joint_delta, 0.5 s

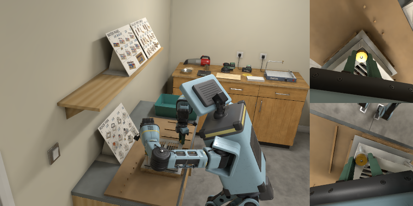R joints 137 19 -95 121 108 -82 62, 341 -25 146, -1 0 -100, -62 79 1, 33. L joints 124 39 -87 100 96 -97 -76, 509 183 146, 1 1 -100, 67 -74 0, 25. Torso joints 407. Base. Camera -16 1490 1141, 31 -85 -42, -94 -35 2

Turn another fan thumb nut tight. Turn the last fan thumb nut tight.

R500500500500500500504510 L500500500500500500493518 B500500500
